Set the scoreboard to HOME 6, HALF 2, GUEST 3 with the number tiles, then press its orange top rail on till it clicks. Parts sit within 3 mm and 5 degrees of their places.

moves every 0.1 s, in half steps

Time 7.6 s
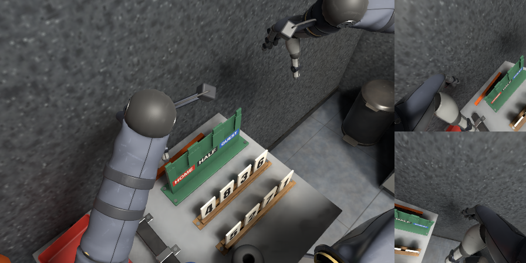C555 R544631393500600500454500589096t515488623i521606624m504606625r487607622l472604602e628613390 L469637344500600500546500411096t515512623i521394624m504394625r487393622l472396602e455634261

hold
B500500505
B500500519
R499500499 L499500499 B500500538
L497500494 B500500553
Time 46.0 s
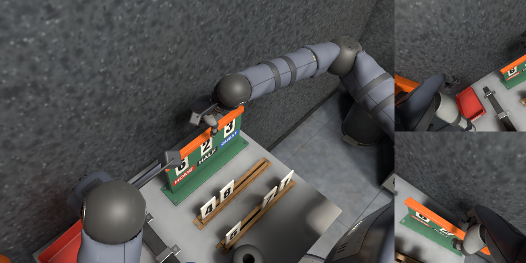C555 R498677378509599490436513576023t515520624i515573625m506544566r490542558l478540553e583635399 L455637305500600500570500428096t515512623i521394624m504394625r487393622l472396602e465634220

R527428470i500507500m500500506r500499504l500500503e507470496
R518456480m500500506r500500504l500500503
R506486494m500501504r500500502l500500502
R500500500r500500502
Rr500500502
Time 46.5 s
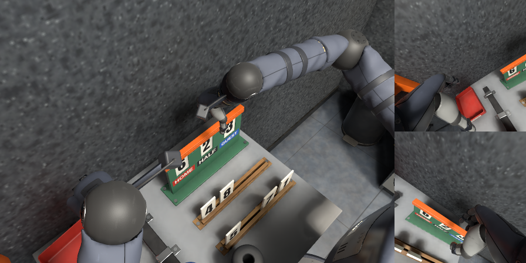C555 R502667374509599491436513576033t515514624i515580625m506544574r490541564l478540558e584630398 L455637305500600500570500428096t515512623i521394624m504394625r487393622l472396602e465634220

Rr500500502l501500501
Rr500499501
Rr500499501
Rl500499501
hold
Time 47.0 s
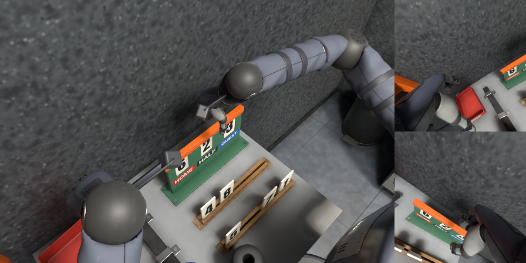C555 R502667373509599491436513576033t515514624i515580625m506544574r490540566l479539559e584631398 L455637305500600500570500428096t515512623i521394624m504394625r487393622l472396602e465634220

hold
hold
hold
hold
hold
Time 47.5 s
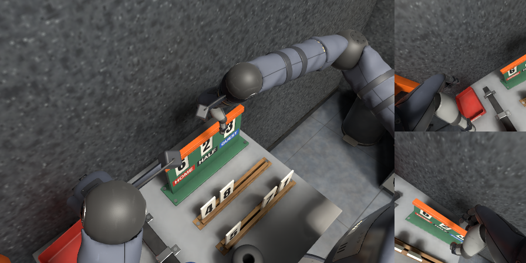C555 R502667373509599491436513576033t515514624i515580625m506544574r490540566l478539560e584631398 L455637305500600500570500428096t515512623i521394624m504394625r487393622l472396602e465634220

done
